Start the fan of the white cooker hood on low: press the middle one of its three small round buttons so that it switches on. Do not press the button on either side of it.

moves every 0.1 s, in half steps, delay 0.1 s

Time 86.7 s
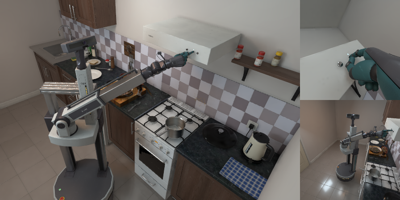C537 R569639578568491572565462434000t533578594i529611616m505529574r492526568l481529565e495670556

R481496481i499500500
R468496466i499499500
R457496454
R448496445i501500500
R443498439
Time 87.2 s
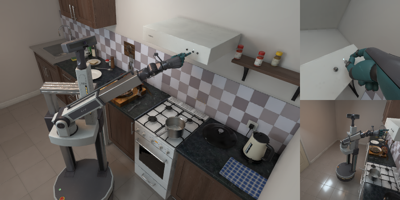C537 R562639570568491573566462435000t533578594i528610616m505529574r492526568l481529565e490670550

R440498436
R442496438
R448498445
R457498454
R468498466
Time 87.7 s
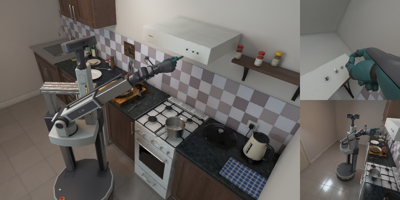C537 R547639555568491573566462435000t533578594i529610616m505529574r492526568l481529565e475671537

R478498476
R488498486
hold
hold
hold
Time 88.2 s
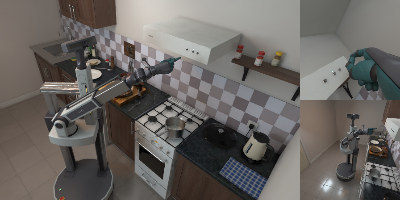C537 R543639551568492573566462435000t533578594i529610616m505529574r492526568l481529565e471671532

hold
hold
hold
hold
hold
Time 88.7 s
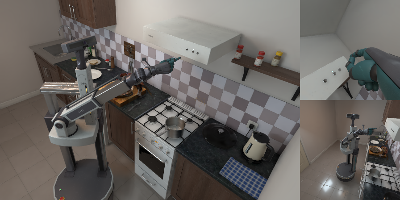C537 R543639551568492573566462435000t533578594i529610616m505529574r492526568l481529565e471671532

done
